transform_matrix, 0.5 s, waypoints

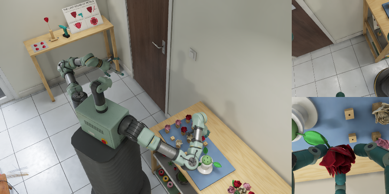R 403 -504 208, 14 -14 -98, 93 36 8, 45, tips 0 -30 146, 27 15 146, -26 15 147. L 419 222 493, 65 -32 -69, -33 -94 13, 142, tips 0 82 147, 71 -41 147, -71 -41 147. Base. Camera -583 -760 1708, 54 39 -74, 56 -83 -4
right matrix: -0.346 0.928 0.136 0.403 0.922 0.364 -0.136 -0.504 -0.176 0.078 -0.981 0.208; gripper: 0.045; thumb: 0.000 -0.030 0.146; index: 0.027 0.015 0.146; middle: -0.026 0.015 0.147
left matrix: 0.689 -0.328 0.646 0.419 -0.142 -0.935 -0.324 0.222 0.710 0.132 -0.691 0.493; gripper: 0.142; thumb: 0.000 0.082 0.147; index: 0.071 -0.041 0.147; middle: -0.071 -0.041 0.147
base: 0.000 0.000 0.000

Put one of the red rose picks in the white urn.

right matrix: -0.383 0.924 -0.013 0.388 0.902 0.370 -0.221 -0.549 -0.200 -0.097 -0.975 0.200; gripper: 0.042; index: 0.026 0.015 0.146; middle: -0.025 0.015 0.146
left matrix: 0.689 -0.328 0.646 0.419 -0.142 -0.935 -0.324 0.221 0.711 0.131 -0.691 0.493
